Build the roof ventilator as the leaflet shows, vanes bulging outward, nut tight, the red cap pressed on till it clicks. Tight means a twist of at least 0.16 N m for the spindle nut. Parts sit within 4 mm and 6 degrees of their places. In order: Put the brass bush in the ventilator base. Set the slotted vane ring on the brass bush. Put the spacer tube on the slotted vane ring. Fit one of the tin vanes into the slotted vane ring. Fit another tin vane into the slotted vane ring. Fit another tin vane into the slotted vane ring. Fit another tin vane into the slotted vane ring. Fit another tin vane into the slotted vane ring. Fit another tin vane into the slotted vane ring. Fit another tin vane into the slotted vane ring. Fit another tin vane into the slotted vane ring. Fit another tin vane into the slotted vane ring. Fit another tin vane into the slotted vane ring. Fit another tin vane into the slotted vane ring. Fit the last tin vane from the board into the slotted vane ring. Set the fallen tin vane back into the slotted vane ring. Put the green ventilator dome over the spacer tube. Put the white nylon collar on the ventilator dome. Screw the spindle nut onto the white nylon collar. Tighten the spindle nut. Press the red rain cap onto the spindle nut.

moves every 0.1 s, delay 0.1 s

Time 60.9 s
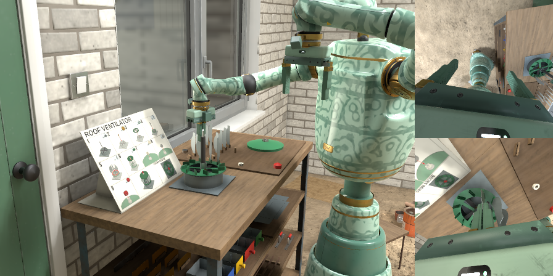C516 R492616639500600500575500567001e542568692 L563548519500600500431500572110e625509486

hold
R500500501500500500521
R500498501
R501489500
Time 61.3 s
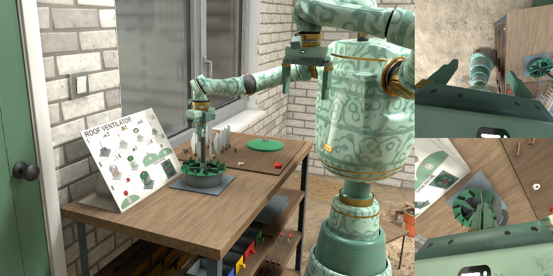C516 R491616640500600499575500567022e542568692 L563548519500600500431500572110e625509486

R501479500501500500500
R498474504
R495476512501502500500
R487487529502505501500
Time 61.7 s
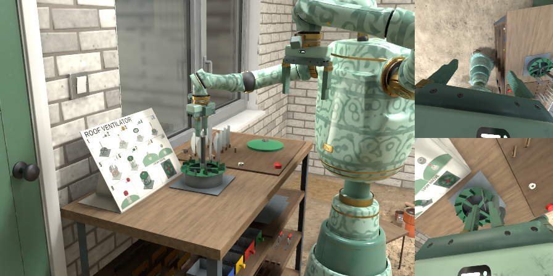C516 R491609640500600500574500567022e541564692 L563548519500600500431500572110e625509486

R481499544502506502500
R478509555501507501500
R477514559501506501500
R477516559501506501500
